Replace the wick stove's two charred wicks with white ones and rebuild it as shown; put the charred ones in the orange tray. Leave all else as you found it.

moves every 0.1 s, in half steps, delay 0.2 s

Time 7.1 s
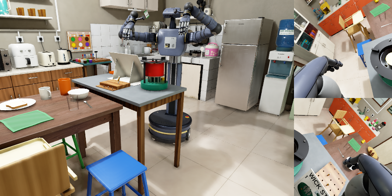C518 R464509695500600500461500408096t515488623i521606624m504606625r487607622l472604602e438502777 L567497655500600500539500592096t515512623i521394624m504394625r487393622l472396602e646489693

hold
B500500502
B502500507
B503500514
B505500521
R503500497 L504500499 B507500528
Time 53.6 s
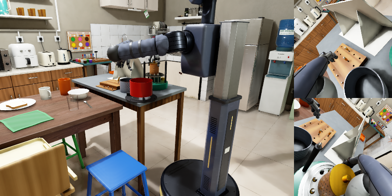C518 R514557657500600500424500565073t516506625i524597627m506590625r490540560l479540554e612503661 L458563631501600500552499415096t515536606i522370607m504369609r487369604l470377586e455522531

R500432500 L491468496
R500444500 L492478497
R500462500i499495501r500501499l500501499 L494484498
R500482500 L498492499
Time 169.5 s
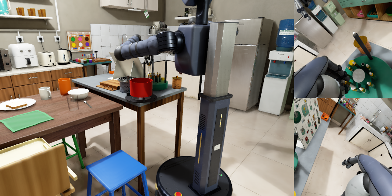C518 R573525684500600500452500588095t515492624i524602626m507601625r490540566l478539560e664495655 L509558656499600500411500454001t515464624i524446626m506450625r490457556l478458551e460529577

L564518492500514500500
L542510494501510498500
L518506496t501488496i498509497
Lm500504498
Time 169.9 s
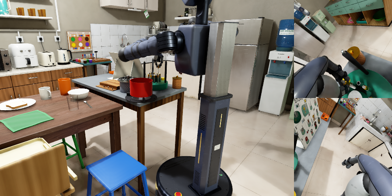C518 R573526684500600500452500588095t515492624i524602626m507601625r490540566l478539560e664495655 L525562654499600501406499466001t515464624i524446626m506450625r490457556l478458551e464532582

L500500500
Lt502487496i498509496
L500500500498500499500
L497506501497500496500
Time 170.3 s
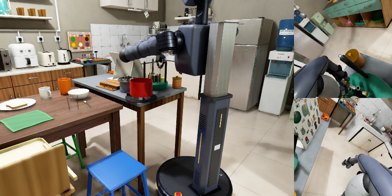C518 R573525684500600500452500588095t515492624i524602626m507601625r490540566l478539560e664495655 L527562653500600501405500468001t514464624i524446626m506450625r490457556l478458551e465532582

L497514501498500495500
L497518501498500492500
L497518501498500492500t502487495i497509496
L497516501498500495500t502486495m500505497
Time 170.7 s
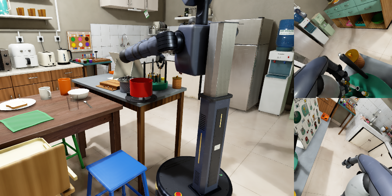C518 R573526684500600500452500588095t515492624i524602626m507601625r490540566l478539560e664495655 L526564653503600499405502468001t514464624i525446625m506450625r490457556l478458551e465535581

L498516499i497510496
L500514500
L500512500
hold
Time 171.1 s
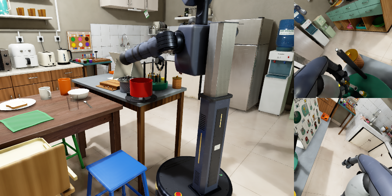C518 R573526684500600500452500588095t515492624i524602626m507601625r490540566l478539560e664495655 L526568654506600498406505468001t515464624i525446625m506450625r490457556l478458551e465537581

Lt502490497i497508497m500503499
hold
hold
L500514500t502487496i497510496m499504498
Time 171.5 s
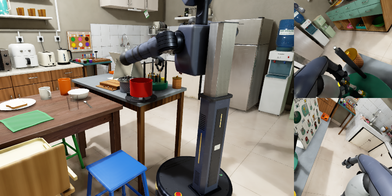C518 R573525684500600500452500588095t515492624i524602626m507601625r490540566l478539560e664495655 L526569654506600498405505468001t515464624i525446626m507450625r490457556l478458551e465537580

L500526500t502485495i497511496m499505498
L501534498m499505497
L500538500t502485495
L498538499i497512495
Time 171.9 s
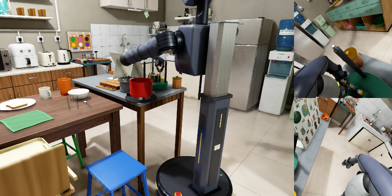C518 R573525684500600500452500588095t515492624i524602626m507601625r490540566l478539560e664495655 L526572654506600498405505468001t515464624i524446626m506450625r490457556l478458551e466539580

L498538499m500504498
L498538499e502510496
L500534500
L500524500
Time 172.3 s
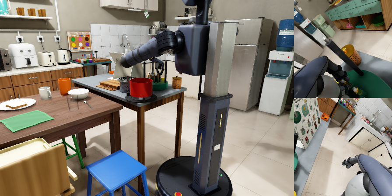C518 R573525684500600500452500588095t515492624i524602626m507601625r490540566l478539560e664495655 L526578654506600498405505468000t515464624i524446626m506451624r490457556l478458551e466542579

hold
hold
L498514499t502488496i498508497m500502499
L498508499t501496499i499503499m500501500
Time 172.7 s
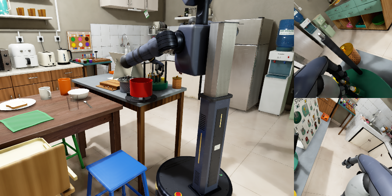C518 R573525683500600500452500588095t515492624i524602626m507601625r490540566l478539560e664495655 L526579654506600499406506468000t515464624i524446625m506451624r490457556l478458551e466542579

L500502500t500501500i500499500m500499500
L500494500t500502500i500498500m500498500
L498474499t500503500i500497500m500497500
L498452499t500504500i500496500m500496500
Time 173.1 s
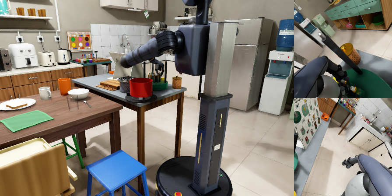C518 R573526684500600500452500588095t515492624i524602626m507601625r490540566l478539560e664495655 L526579654506600498405505468003t515465624i524445626m506450624r490457556l478458551e466541579

L493436496500494500500t500512500i500486499m500482500r500502503l500501502
L485432494500488500500t500519500i500480499m500476500l500502505
L471436491500478500500t500518501i500480500m500477501r500502507l500501504
L459444487497470501500t500510500m500486501r500500504e464466469
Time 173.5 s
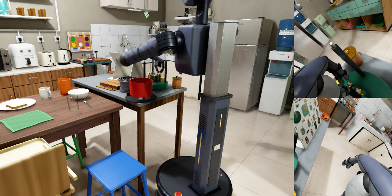C518 R573525684500600500452500588095t515492624i524602626m507601625r490540566l478539560e664495655 L525568653506600498406505465020t515473624i524436626m506439624r490458557l478459552e464536579

L456448485497468501500i500495500r500501503l501501503
L456446485499468502500r500500502
L458448486499468502500r500500502l501501503
L457448488499466502500t500501500r500500502
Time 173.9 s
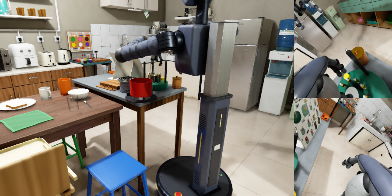C518 R573525684500600500452500588095t515492624i524602626m507601625r490540566l478539560e664495655 L516556650506600499417504445051t515486624i524420626m506420625r490459562l478461557e456529572

L456452485499466502500r500500502l500500502
L456456485499466502500l500500501
L454470484499466502500
L451484485499464502500
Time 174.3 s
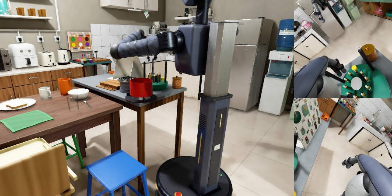C518 R573526684500600500452500588095t515492624i524602626m507601625r490540566l478539560e664495655 L506544647505600500434503425052t515487624i524420625m506420625r490459565l479461559e451523564

L451492485499462502500
L451496485499462502500
L450500484499464502500
L451508485499464502500
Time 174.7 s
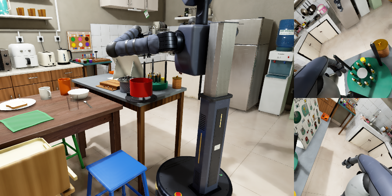C518 R573525684500600500452500588095t515492624i524602626m507601625r490540566l478539560e664495655 L496541644504600500457502410052t515487624i524420625m506420625r490459565l479461560e447521556

L453522486499464502500
L453536486499466502500
L456546485499466502500e493508462
L456550485499466502500e493504462
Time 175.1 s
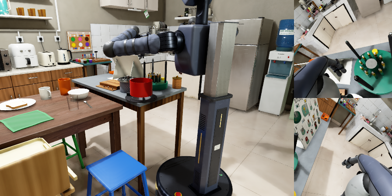C518 R573525684500600500452500588095t515492624i524602626m507601625r490540566l478539560e664495655 L483545640503600501487501401052t515487624i524420625m506420625r490459565l479461560e445522547

L458550486499468502500e497512469
L458550486499468502500e497512471
L456550485499468502500e500514475
L458550486499468502500e501514478
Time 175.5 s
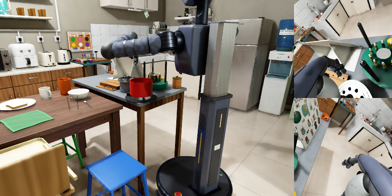C518 R573525684500600500452500588095t515492624i524602626m507601625r490540566l478539560e664495655 L475555637502600500510500400052t515487624i524420625m506420625r490459565l479461560e444524540

L459548487500468500500
L461544488499470502500
L469534490499476502500
L481522494499484502500
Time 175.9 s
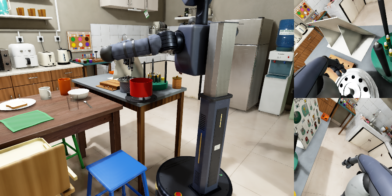C518 R573525684500600500452500588095t515492624i524602626m507601625r490540566l478539560e664495655 L465566634501600500534500406052t515487624i524420625m506420625r490459565l479461560e444527535

L490512497
hold
L500500500500500500500
hold
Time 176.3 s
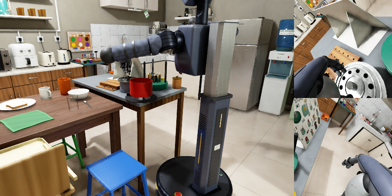C518 R573525684500600500452500588095t515492624i524602626m507601625r490540566l478539560e664495655 L461570633500600500543500410052t515487624i524420625m506420625r490459565l479461560e444528535

L501502498t500496500i500504500m500505500
L503516499t500495500i500505500
L503532499i500505500m500505500
L501538498t500496500i500505500m500505500
L501532498t500496500i500505500m500505500
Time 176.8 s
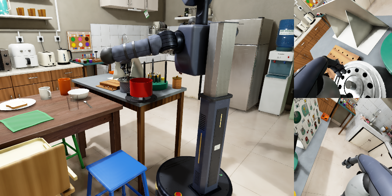C518 R573525684500600500452500588095t515492624i524602626m507601625r490540566l478539560e664495655 L462574633500600500543500410043t515483624i524424625m506424625r490459565l479461560e445529535

L500518500t500496500i500505500m500505500
L500506500t500496500i500505500m500505500
Lt500496500i500505500m500505500
Lt500496500i500505500m500505500
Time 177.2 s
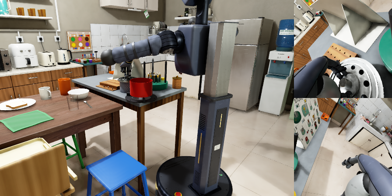C518 R573525684500600500452500588095t515492624i524602626m507601625r490540566l478539560e664495655 L462578633500600500543500410033t515478624i524430625m506430625r490459565l479461560e445531534

Lt500496500i500505500m500505500
Lt500496500i500505500m500505500
Lt500496500i500505500m500505500
Lt500496500i500505500m500506500
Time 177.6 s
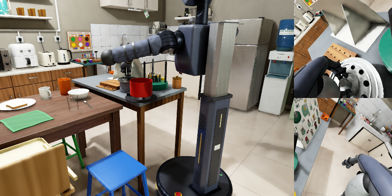C518 R573525684500600500452500588095t515492624i524602626m507601625r490540566l478539560e664495655 L462578633500600500543500410023t515474624i524436625m506436626r490459565l479461560e445531534

Lt500495500i500505500m500500499
Lt500500499i500505500
Lt500499500i499502500m500501499
Lt501493498i499503499m500506499l500500499
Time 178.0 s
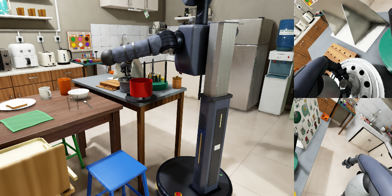C518 R573525684500600500452500588095t515492624i524602626m507601625r490540566l478539560e664495655 L462578633500600500543500410017t515472624i525441626m506438625r490459565l479461560e445531534

Lt501486497i498505498m500508498r500500497l501500497
L500498500t501488497i499504498m500506498
L500488500t501487497i499505498m500506498r500500497
L500474500r500500497l501499497
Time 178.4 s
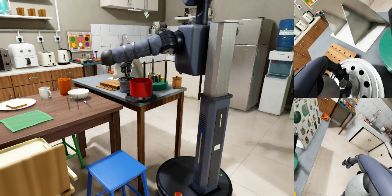C518 R573526684500600500452500588095t515492624i524602626m507601625r490540566l478539560e664495655 L462578633500600500543499410015t515471624i524442625m506440625r490459563l479461557e445531534

L500466500m499507497
L500464500r500500497
L500466500t501486496m499508496r500500497l500500498
L502472501t501485495i499506497m500509496l500500498
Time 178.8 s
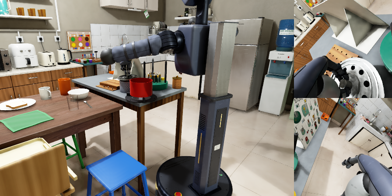C518 R573525684500600500452500588095t515492624i524602626m507601625r490540566l478539560e664495655 L462572633500600500543500410014t515470624i524442625m506440625r490459560l479460554e445529534

L501484498t501483495i499507498m500510496r500499497l500500498
Ll500499498
L500498500
Lr499499499
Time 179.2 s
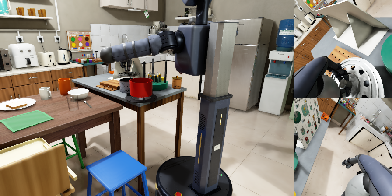C518 R573526684500600500452500588095t515492624i524602626m507601625r490540566l478539560e664495655 L462569633500600500543500410014t515470624i524442625m506440626r490459557l479460552e444527535

L502494501
L502476501r499499499l500499500
L502454501
L502428501e494468511
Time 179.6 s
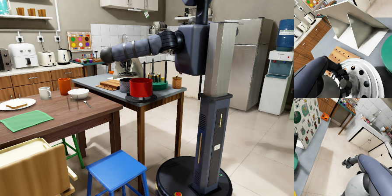C518 R573526684500600500452500588095t515492624i524602626m507601625r490540566l478539560e664495655 L462566633501600500543500410014t515470624i524442625m506440626r490458556l479459551e444527535

L504410500
L510406503500502500500
L522414510500504500500
L547428523499508502500
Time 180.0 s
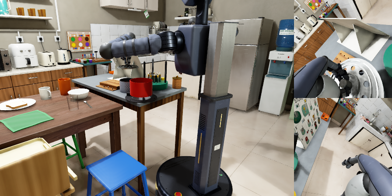C518 R573525684500600500452500588095t515492624i524602626m507601625r490540566l478539560e664495655 L464546634500600500542500409014t515470624i524442625m506440626r490458556l478458551e443520538

L572444535499514502500
L587460541500516500500
L592472544502516501500
L595488543501516503500e526490578
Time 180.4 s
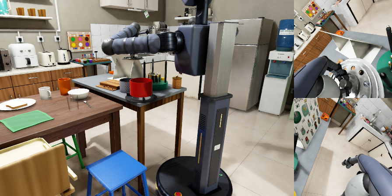C518 R573526684500600500452500588095t515492624i524602626m507601625r490540566l478539560e664495655 L477536640500600500534500406014t515470624i524442625m506440626r490458556l478458551e446517553

L595500543499518502500e531492576
L594506545499518502500e535496574
L594512545502516501500
L588526539502516501500
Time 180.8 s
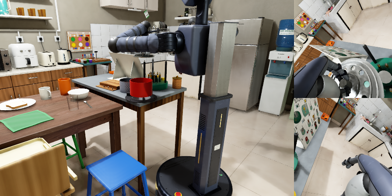C518 R573526684500600500452500588095t515492624i524602626m507601625r490540566l478539560e664495655 L501536651498600500520500402014t515470624i524442625m506440626r490458556l478458551e453515570

L575542534502514501500
L546568521500508500500t501484495m499511495r500499500
L520586509500504500500
L504592500
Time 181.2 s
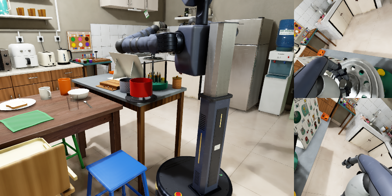C518 R573526684500600500452500588095t515492624i524602626m507601625r490540566l478539560e664495655 L514545658497600500512500401014t515470624i524442625m506440626r490458556l478458551e460520581

L499588497e498542483
L499570497e499530486
L501546498
L500524500
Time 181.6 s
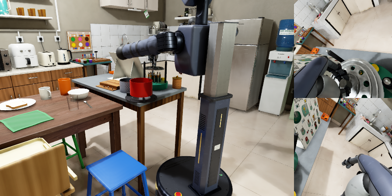C518 R573525684500600500452500588095t515492624i524602626m507601625r490540566l478539560e664495655 L515564658497600500511501401013t515470624i524442625m505440626r490457556l478458551e460529578

L500506500
hold
hold
hold
hold
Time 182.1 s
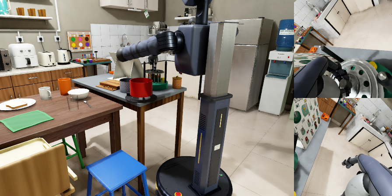C518 R573526684500600500452500588095t515492624i524602626m507601625r490540566l478539560e664495655 L515567658497600501511501401013t515470624i524442625m505440626r490457556l478458551e461531578

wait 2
L501498498503502499500
L500502496504506497500
L500508496504506497500t500484495m500511494
L499514497504504497500
L500518500
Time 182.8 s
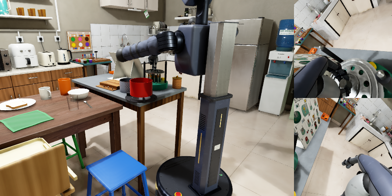C518 R573526684500600500452500588095t515492624i524602626m507601625r490540566l478539560e664495655 L515567657498600502509502400013t515470624i524442625m505440626r490457556l478458551e460532576

L498520499
L501520498
L500516500
L500508500
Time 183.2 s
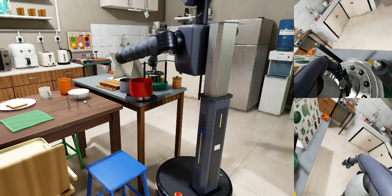C518 R573526684500600500452500588095t515492624i524602626m507601625r490540566l478539560e664495655 L515572657499600504507504400013t515470624i524442625m506441625r490457556l478458551e459535574

hold
hold
R496516491500498500500 Lt500488496i499504498m500508496
R493534480500494500500 L500496500t500496499i500501499m500503499
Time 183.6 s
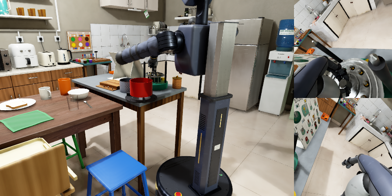C518 R573526684500600500452500588095t515492624i524602626m507601625r490540566l478539560e664495655 L515573657499600504507504400013t515470624i524442625m506440625r490457556l478458551e460535574

R490554472500490500500 Lt500501500i500499500m500499500
R487568466500488500500 L500492500t500502500i500498500m500498500
R484578459500486500500 L500474500t500503500i500497501m500497500
R483580456500486500500 L493454501500498500500t500504500i500495500m500496500
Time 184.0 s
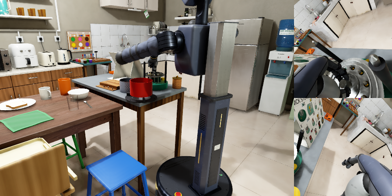C518 R571535679500600500447500585095t515492624i524602626m507601625r490540566l478539560e665499655 L515573657499600504507504400016t515472624i524441625m506439625r490457556l478458551e460535574

R483582456500486500500 L468444508500494500500t500508500i500487500m500490500r500502503l500501501
R481582455500486500500 L439444516498490499500t500505500r500501503l501502505
R481582455500486500500e489526508 L412458518498484499500r500502507l500501504e478466481
R483582456500486500500 L400478511498480499500r500500504l500501503e477478471
